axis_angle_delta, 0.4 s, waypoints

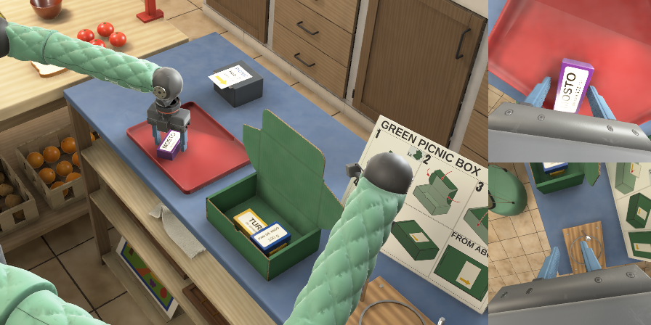R 674 -667 252, 3 15 -99, 99 -17 0, 40. L 792 26 24, 0 0 -100, 38 -92 0, 70. Base. Camera -130 -1064 1260, 55 49 -68, 67 -74 2

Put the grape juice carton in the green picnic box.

right position: 0.0 0.0 0.0
left position: 0.0 0.0 0.1; rotation: 0.29 -0.95 0.05 0.1; gripper: 0.7
base: 0.0 0.0 0.0
